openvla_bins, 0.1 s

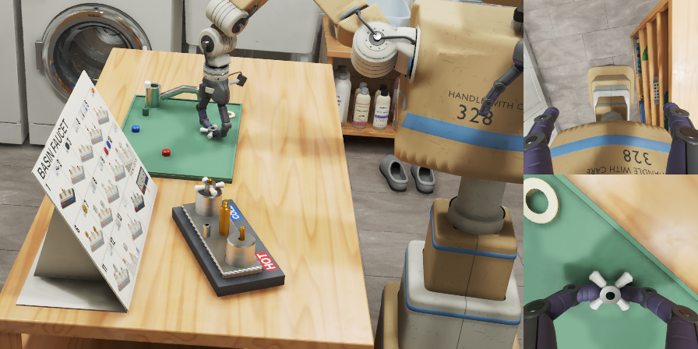R -117 -99 2092, -7 87 48, 57 43 -70, 22, tips 0 -20 130, 0 18 131. L 473 -108 1556, -7 87 49, -99 -13 8, 126, tips 0 75 146, 0 -74 147. Base. Camera 1810, 8 -87 -48

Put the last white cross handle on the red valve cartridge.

128 128 128 128 128 128 40 128 131 127 128 129 127 128 128 128 128 128 128 255 128 128 128 128 128 128 128 128 128
